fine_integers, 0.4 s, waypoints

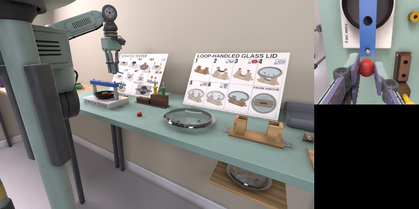R 634 75 197, 0 -1 -100, 97 -24 0, 20. Base. Camera -67 -413 274, 89 33 -31, 34 -94 -2
63386,7470,19727,24706,19265,-89,1956,0,0,0

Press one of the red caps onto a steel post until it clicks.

63768,8227,18929,24718,19271,-26,862,1,26,1
